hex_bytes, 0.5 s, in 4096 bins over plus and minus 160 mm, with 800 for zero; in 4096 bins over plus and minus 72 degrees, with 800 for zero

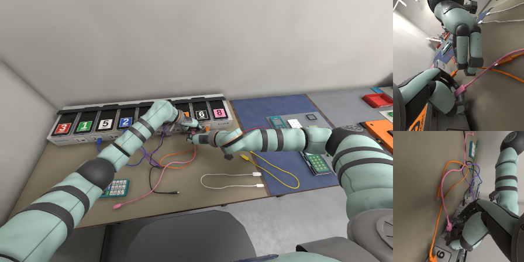R 15 519 339, -11 69 71, -99 0 -15, 17, tips 14 18 91, 14 60 92, 5 36 63. L -3 550 380, 10 99 7, -98 11 -16, 5, tips 15 -27 90, 15 -52 92, 5 -38 53. Base. Head -9 46. Camera 1329, 2 82 58, 100 -2 0

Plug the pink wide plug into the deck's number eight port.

7FC7FF80F800800800C798008008008008008008008008007E47FD8037FF7F27EEFFF7FE7FF81180C80A7F9800800800800800800800800
